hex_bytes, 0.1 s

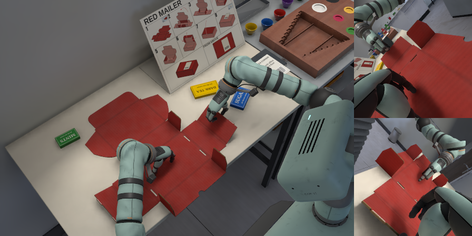R 119 1065 788, -2 100 -2, -77 -3 -64, 20, tips 13 7 93, 16 44 90, 5 37 62. L -56 1102 630, 2 100 3, -74 4 -68, 48, tips 13 8 104, 14 -67 106, 5 -37 62. Base. Camera 1116, -1 80 60, 100 1 0

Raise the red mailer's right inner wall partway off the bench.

801838795800800800D2280080080080080080080080080080080080080080080046C8008008007FF7F17FA800800800800800800
